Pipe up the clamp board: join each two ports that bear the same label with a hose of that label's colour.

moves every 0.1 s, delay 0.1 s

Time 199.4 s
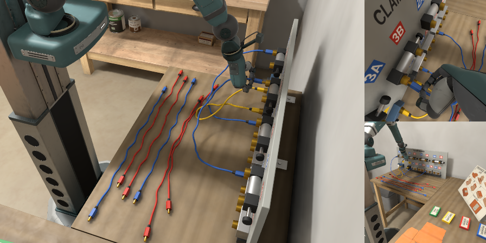C545 R555666465561564547477571433000t520534607i519551609m506545562e471545467

Rt500516490i504483487
Rt500519488i504481484
Rt501521486i505479482
Rt502523484i506478480
R502499499t502525482i506476478
R504499497
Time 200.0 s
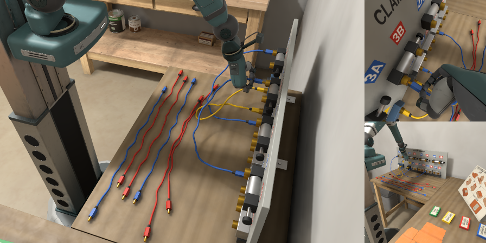C545 R556666465561564546477571433000t519534607i519551609m506545562e471545467

R507498493500500500500
R510497492
R512498494
R514497496
R515497496
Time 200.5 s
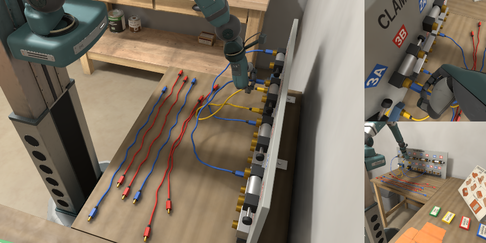C545 R557665463561565546477570432000t518535607i519551609m506545562e472546466

R515497496500500499500
hold
hold
hold
hold
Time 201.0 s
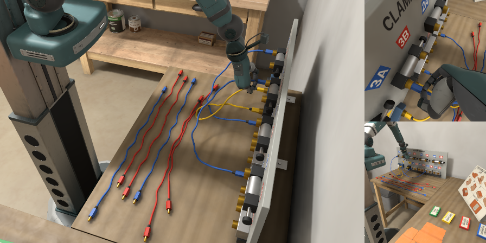C545 R558665462560565546477570432000t517535607i519551609m506545562e472547466

hold
hold
R508498498
R505499499
R501500500
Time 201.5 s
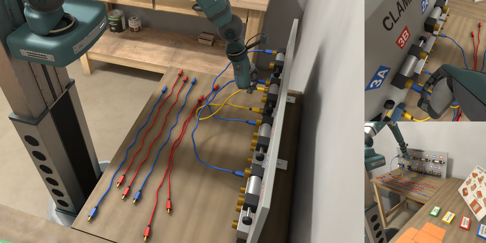C545 R558665462561565546477570432000t517535607i519551609m506545562e472547466

R498500500
R498500500
R498500500
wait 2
R498500500t503522485i505478481m500500501
R497500501t501512492i502492491m500500502
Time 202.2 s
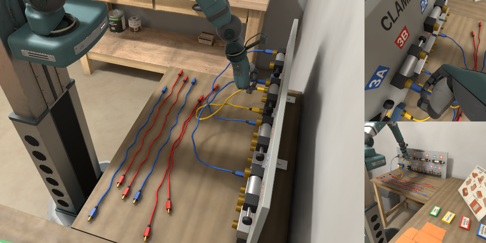C545 R558665463561564546477570433000t518535607i519551609m506545562e472546466

Rt500499498i499508497m500499506
R497499499t499493500i498515498m500499507
R493492493500502500500t499491501i498515499m500500506
R490485488500501499500i498510501m500500504
R492486488497495499500t500498500i500502501m500500505
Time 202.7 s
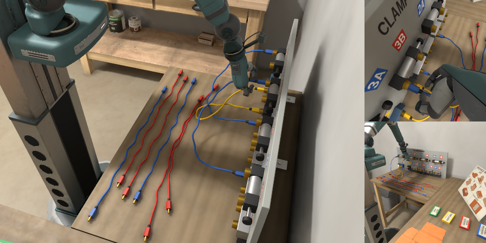C545 R556663461562564545476570433012t517528607i518566607m506544570e470544466

R494491492494488498500t500501499
R496494496493485498500
R498495497492484497500
R498496497492483497500
R498497497492484498500
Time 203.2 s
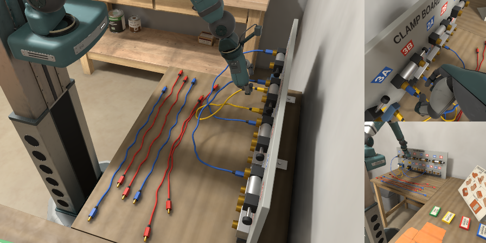C545 R553659458553568551497562422012t517528606i518566608m506544574e467540464

R499498499495490499500
hold
hold
hold
R499498499496493499500
R498496498493486498500
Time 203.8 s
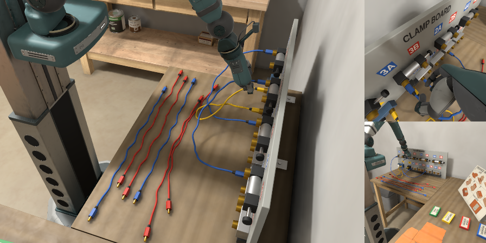C545 R552658457547570553507557418012t517528606i518566608m506544574e466539463

R498496499491484498500
R498496500491484498500
R497497501491484498500
R497497502491484498500
R496498503490484498500
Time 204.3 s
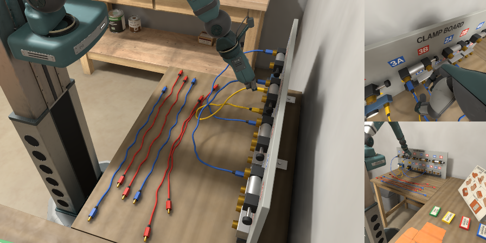C545 R551657457535577553533543416012t517528606i518566608m506544574e464537463

R496498504490484498500
R497498505490484498500
R496499506490484499500
R496499507490484499500
R496499507490484498500
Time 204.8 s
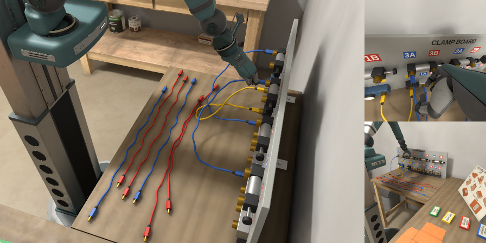C545 R548656459522586547559527424012t517528606i518566608m506544574e463535463

R496499507490485498500
R495499507490485498500
R496499507490485498500
R496499507490485498500
R495499507489484499500
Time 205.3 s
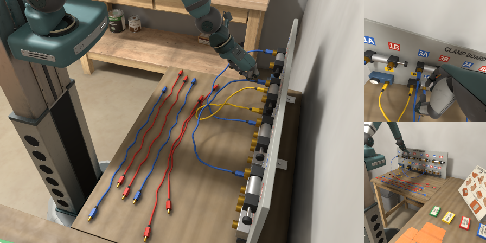C545 R545656462513593535579512440012t517528606i518566608m506544574e462534465

R495499508489484499500
R495499508490485498500
R496499507490485498500
R495499507489485498500
R495500508489485498500
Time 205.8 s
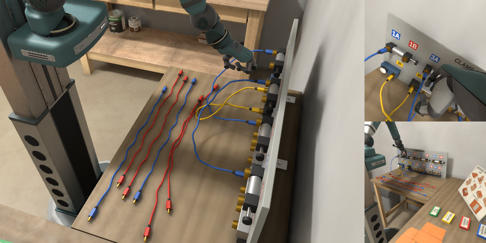C545 R543655465508598518594499465012t517528606i518566608m506544574e461532467

R495501509489485498500
R494502510489485498500
R495505512489485497500
R495507515490485497500
R494510518490485498500
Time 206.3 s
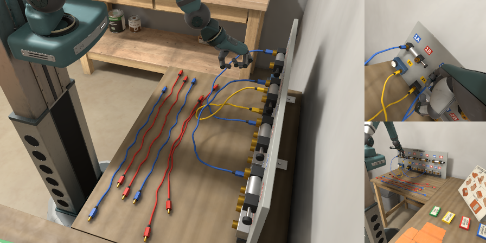C545 R540656469510600500599490494012t517528606i518566608m506544574e460532470

R495512519490485498500
R494514522490484498500
R494516523490484497500
R494518525490484497500
R494519527491485497500
